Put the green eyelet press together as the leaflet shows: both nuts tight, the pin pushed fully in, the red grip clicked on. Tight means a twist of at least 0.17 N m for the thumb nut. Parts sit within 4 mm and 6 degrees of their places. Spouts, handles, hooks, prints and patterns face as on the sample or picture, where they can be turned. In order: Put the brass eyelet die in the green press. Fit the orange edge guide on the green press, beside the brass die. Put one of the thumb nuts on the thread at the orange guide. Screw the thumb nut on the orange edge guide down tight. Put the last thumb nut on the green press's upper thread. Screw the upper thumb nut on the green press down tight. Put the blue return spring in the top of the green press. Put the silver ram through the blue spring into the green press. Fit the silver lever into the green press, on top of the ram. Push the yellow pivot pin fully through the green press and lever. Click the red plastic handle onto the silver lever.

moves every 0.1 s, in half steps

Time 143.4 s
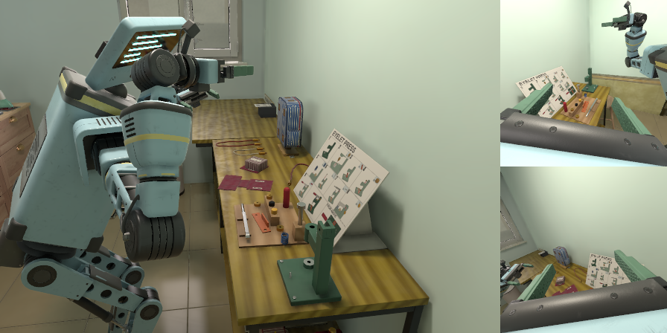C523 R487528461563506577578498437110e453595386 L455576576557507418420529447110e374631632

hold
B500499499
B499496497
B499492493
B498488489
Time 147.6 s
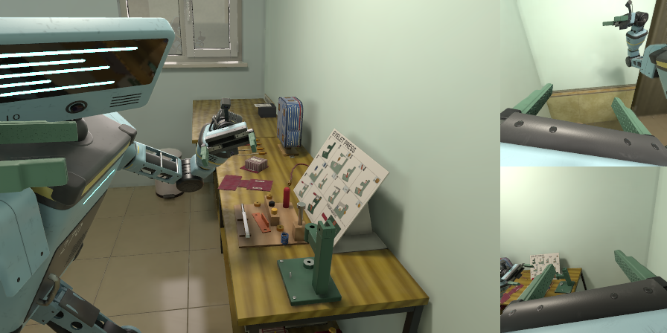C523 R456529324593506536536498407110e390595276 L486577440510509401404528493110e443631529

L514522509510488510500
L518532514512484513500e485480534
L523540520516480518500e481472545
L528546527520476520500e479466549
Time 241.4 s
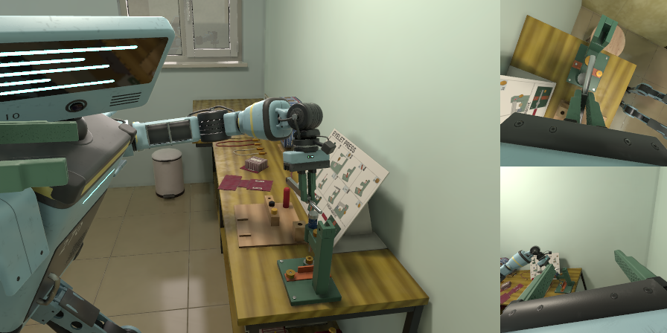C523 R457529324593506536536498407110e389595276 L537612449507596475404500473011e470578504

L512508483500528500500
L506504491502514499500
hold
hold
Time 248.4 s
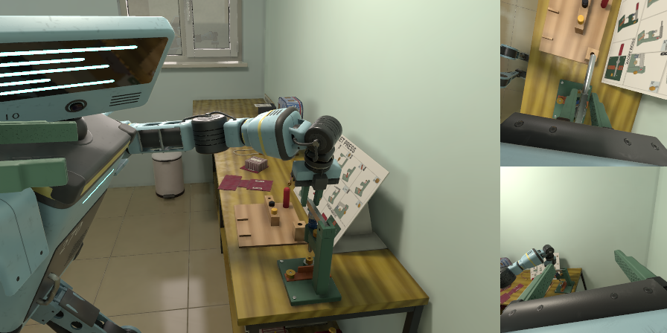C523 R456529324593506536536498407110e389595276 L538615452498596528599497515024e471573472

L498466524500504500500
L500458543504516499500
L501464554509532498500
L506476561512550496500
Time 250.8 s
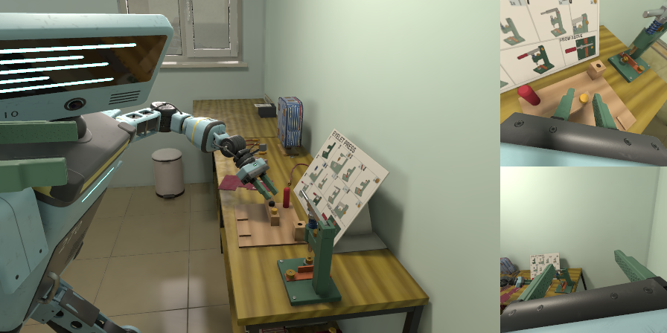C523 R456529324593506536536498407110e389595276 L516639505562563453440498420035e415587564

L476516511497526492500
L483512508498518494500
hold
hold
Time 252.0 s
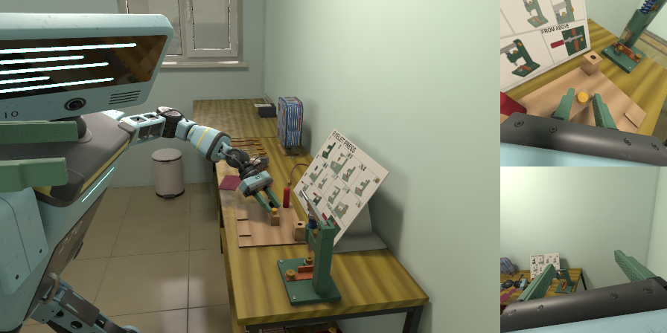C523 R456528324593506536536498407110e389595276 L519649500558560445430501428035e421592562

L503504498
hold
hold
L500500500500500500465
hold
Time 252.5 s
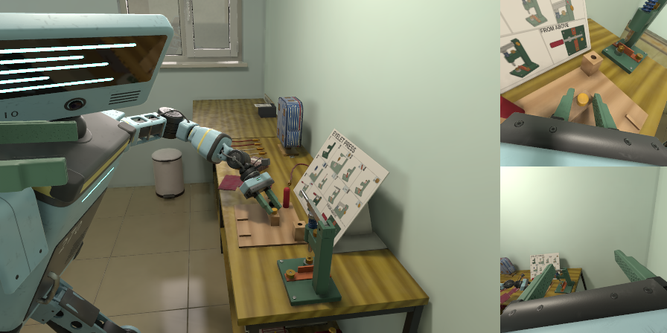C523 R456528324593506536536498407110e389595276 L519650500558560445430501428031e421592562

hold
hold
L500496500
L500482500
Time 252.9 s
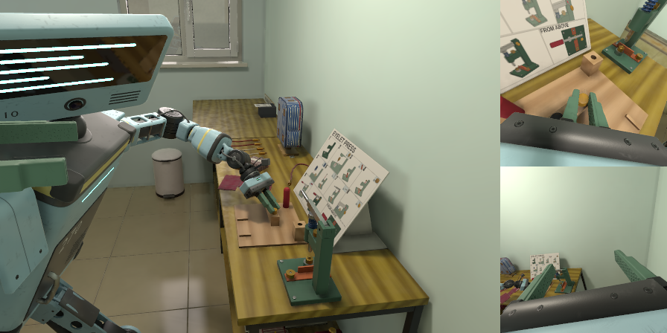C523 R456529324593506536536498407110e389595276 L519649500558560445430501428017e421592562

L500464500
L500450500
L498446497502502499500
L491452482510510500500
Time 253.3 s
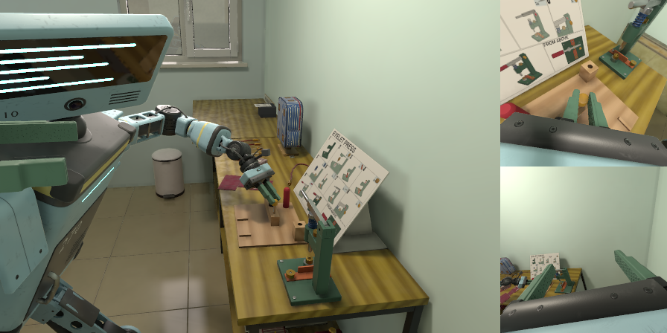C523 R456528324593506536536498407110e389595276 L519640500558560445430502429017e419589563

L484462462519518498500
L474474439530530497500
L466482423540540497500e545474480
L466484413546546495500
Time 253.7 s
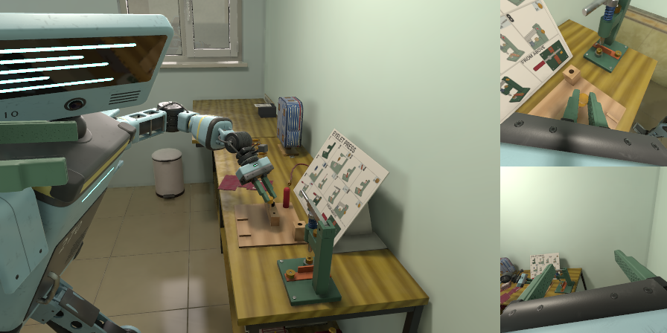C523 R456528324593506536536498407110e389595276 L514633488548571448417517447017e425585560

L471484412547548492500
L481484412545546486500
L489482413543546480500
L496480415541546474500
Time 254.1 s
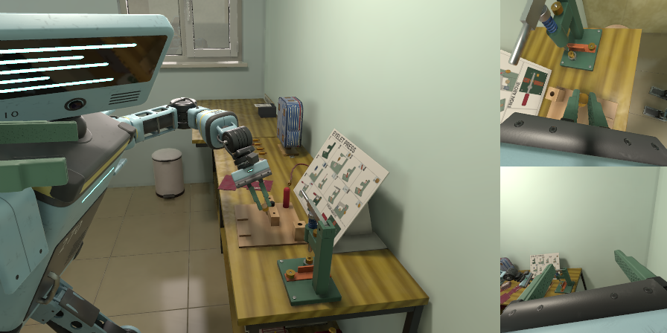C523 R457528324593506536536498407110e389595276 L510629468540583460408538488017e440580551

L503480415538546471500e565464440
L507480414537546469500e563466434
L511478416536544468500e560470430
L517478417535544466500e552472430
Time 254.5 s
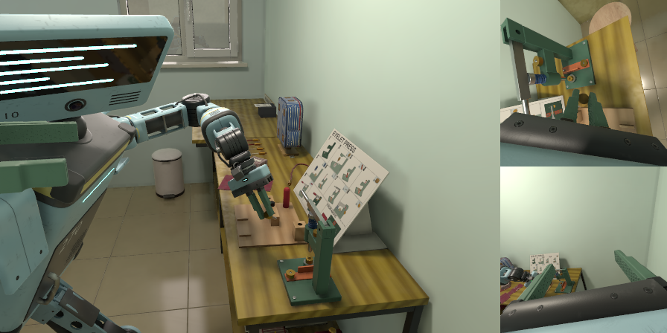C523 R457529324593507536536498407110e389595276 L511625450547583469423555532018e454573537

L523476415531546464500e547474426
L527476414528546461500e539478433
L533474415525544461500e533480435
L535476421521542461500
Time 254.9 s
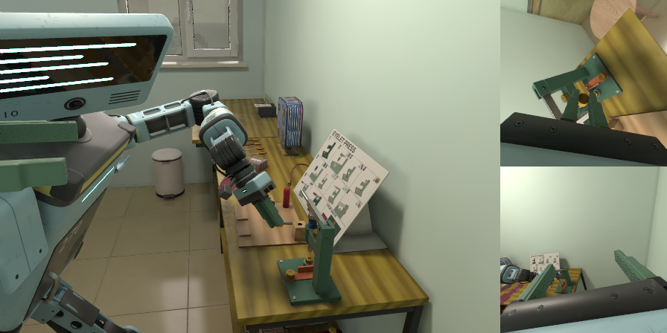C523 R456529324593506536536498407110e389595276 L517619431559575469457561567018e463568521

L532478430516538465500
L527482449511528472500
L519490468505518481500
L509496483503508490500
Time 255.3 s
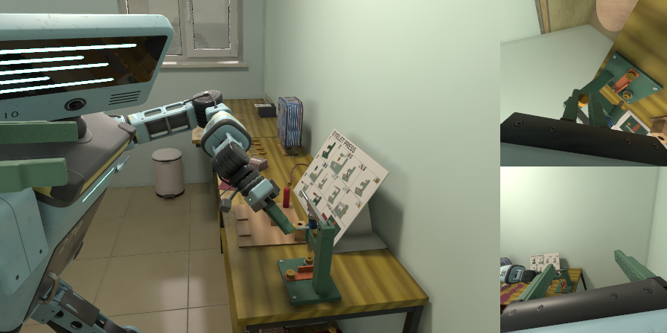C523 R456529324593506536536498407110e389595276 L522616419566564462487560579018e466567514

L504498495500502497500
hold
hold
L505500496500502500500
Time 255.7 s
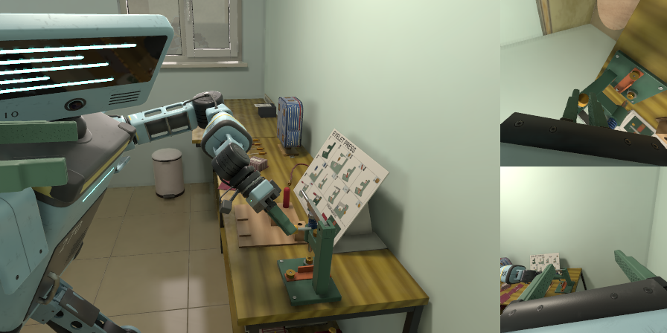C523 R456528324593506536536498407110e389595276 L523615418567564461489560579018e466567513

L512500493
L516502495
L517500499502500499500
L516500501
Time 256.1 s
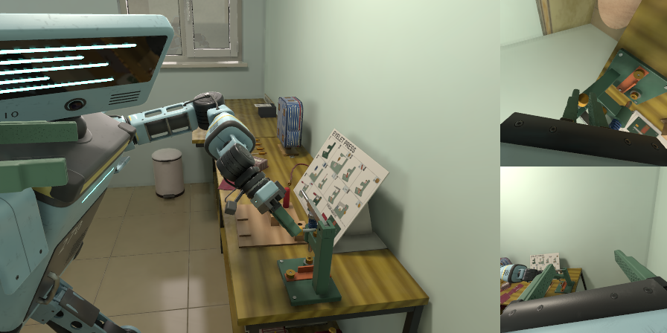C523 R457529324593506536536498407110e389595276 L526616417566564461489560579018e467568512

L516498501
L514500502
L514500502
L518500504e499492498
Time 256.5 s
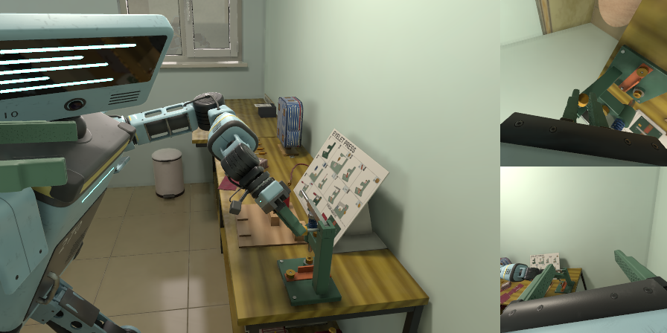C523 R456528324593506536536498407110e389595276 L528615417566564461490560580018e467568511

L521500504e501494494
L519500505
hold
L518500504
hold
L519500505
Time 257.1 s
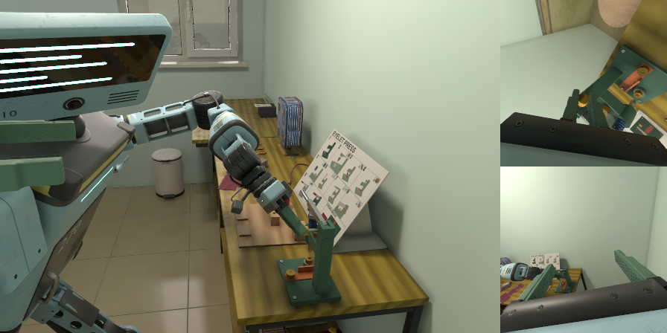C523 R456528324593506536536498407110e389595276 L529615417566564461490559580018e467567510

L528500507
L539500508
L543500507
L543500507
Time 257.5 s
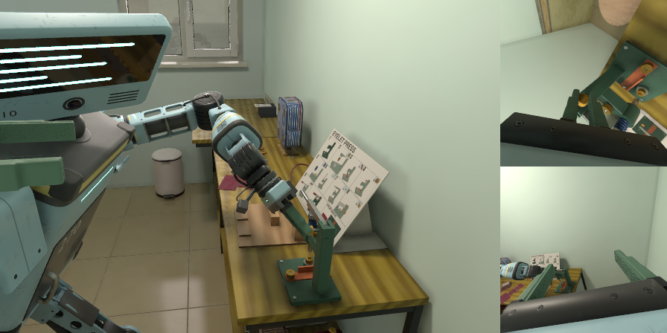C523 R456528324593506536536498407110e389595276 L533615418565565461489559580018e467567510

L542498509
L542498509
hold
L525498506
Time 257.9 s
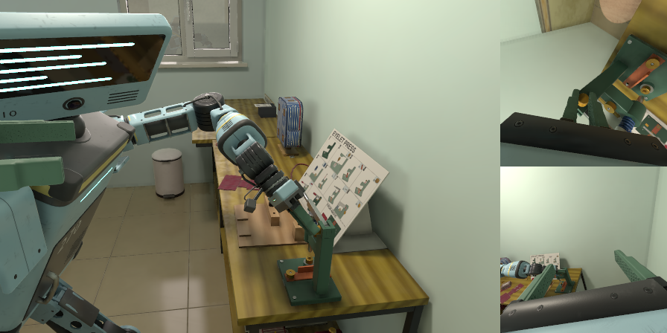C523 R456528324593506536536498407110e389595276 L536615418565565460489559580018e468568509

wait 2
L528498507
L530498507
L525498506
L518498504
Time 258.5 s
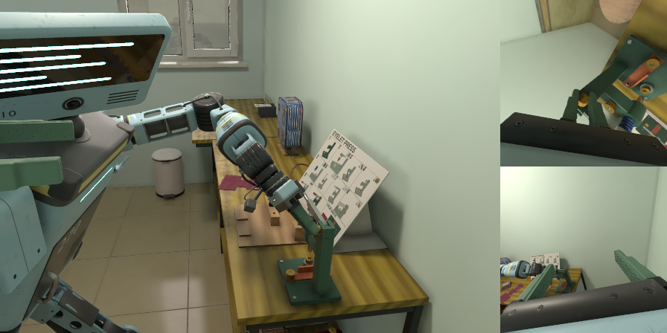C523 R456528324593506536536498407110e389595276 L536615418565565460489559580018e468568509

L510498503
L502498503
L501498502
hold
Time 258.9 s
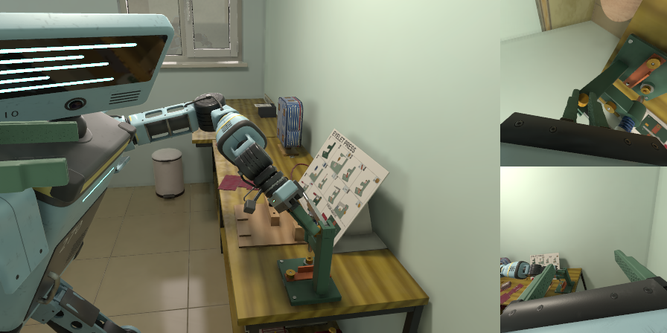C523 R457529324593506536536498407110e389595276 L536616418566564461489559580018e468568509

L501498502
hold
L500498503499500498513
hold
hold
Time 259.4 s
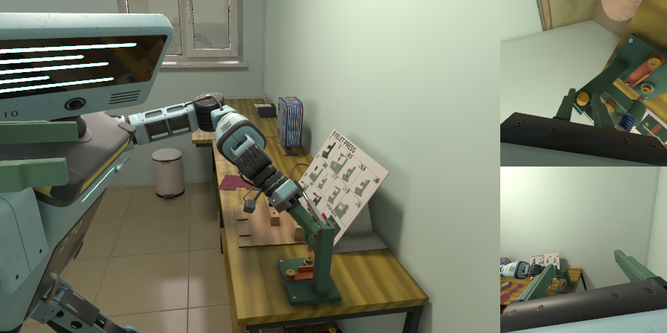C523 R456528324593506536536498407110e389595276 L536615419566563461490560579031e467568510

hold
hold
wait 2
L488490507500500500508
L474476515500498500500
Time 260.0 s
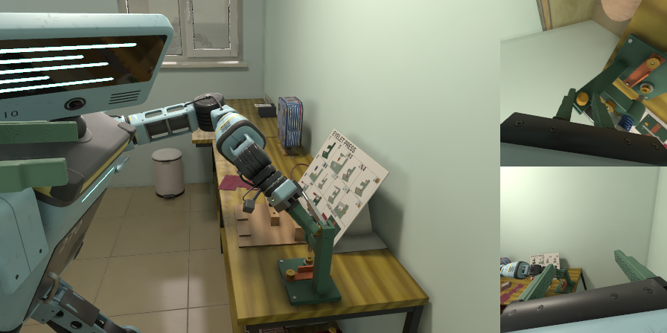C523 R457529324593506536536498407110e389595276 L535615419567563461490560579034e467568511

L460466530500494503500
L452468546499488508500e476468541
L455488570496472521500e474476545
L459508589491456532500e474486545
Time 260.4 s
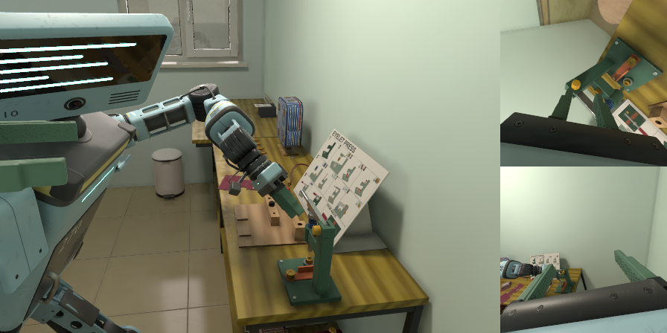C523 R456528324593506536536498407110e389595276 L526609429566568467476560576039e462562519

L463520596489448536500e474494548
L465522599487446535500e472498546
L471522600483444533500
L476524601480444533500
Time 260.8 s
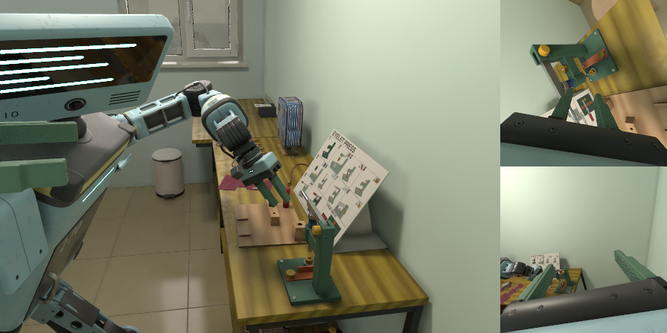C523 R456529324593506536536498407110e389595276 L519613451557581484435556551039e456562530

L482522599475446529500
L488522597471446525500
L493522596469446521500
L495522596467448520500e445526560
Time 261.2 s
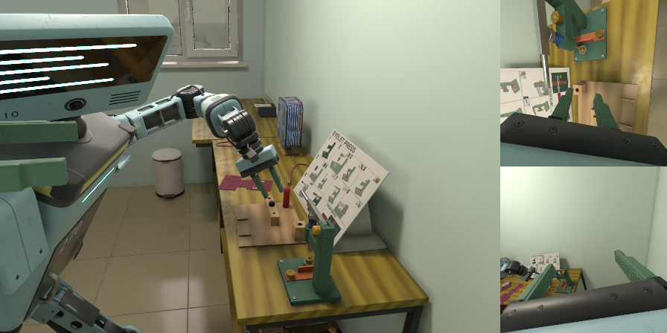C523 R456528324593506536536498407110e389595276 L516617470547587486414549513039e446568544

L500522596468448517500e446522551
L503526596467446515500e445526547
L506532594465446514500e446532544
L510534593466448511500e448530537
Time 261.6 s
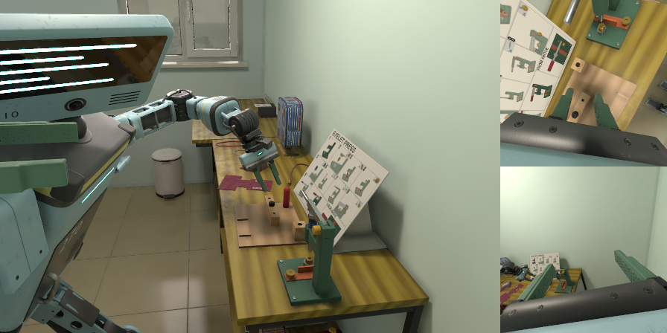C523 R456529324593506536536498407110e389595276 L516624493542589480414532461039e434574555

L515538592468450507500e453524531
L519542591467452503500
L524544587467454500500
L527548585470456497500
